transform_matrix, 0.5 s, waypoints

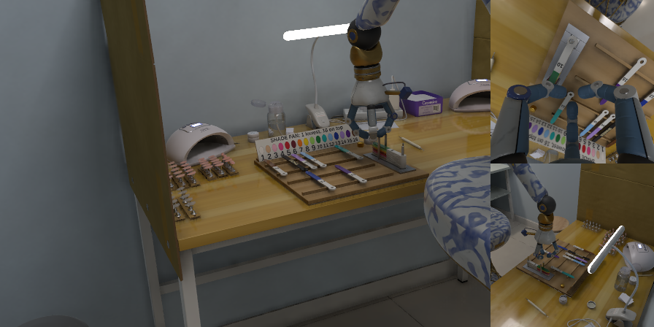R 488 94 79, -1 -9 -100, -9 99 -9, 21, tips 0 -18 133, 16 9 133, -16 9 133. Base. Camera -647 690 477, 92 -22 -33, -26 -96 -8
matrix: -0.996 -0.093 -0.006 0.488 -0.092 0.992 -0.088 0.094 0.014 -0.087 -0.996 0.079; gripper: 0.021; thumb: 0.000 -0.018 0.133; index: 0.016 0.009 0.133; middle: -0.016 0.009 0.133
base: 0.000 0.000 0.000

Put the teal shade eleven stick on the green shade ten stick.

matrix: -0.996 -0.094 -0.010 0.560 -0.093 0.995 -0.032 0.120 0.013 -0.031 -0.999 0.040
